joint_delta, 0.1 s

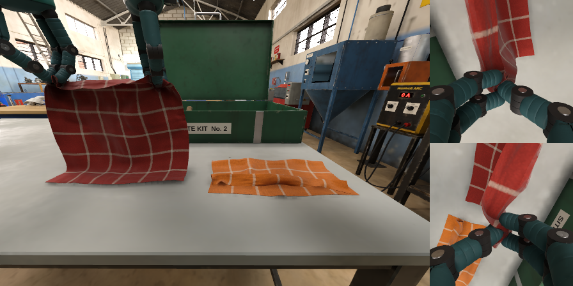R joints 130 26 -73 85 93 -94 63, 479 102 188, 16 0 -99, 90 41 14, 0, tips 0 -6 144, 12 6 146, -12 6 146. L joints 112 91 -66 118 -80 91 -144, 476 285 192, 15 1 -99, -94 32 -14, 0, tips 0 5 143, 12 -7 145, -12 -3 144. Torso joints 369. Base. Head 0 20. Camera 186 0 172, 94 0 -34, 0 -100 0

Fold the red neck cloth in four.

R483492491465486512468500t500506497i500494498m500494498 L482473490465477488490500t500493497i500507497m500503498 B500500500 E500500
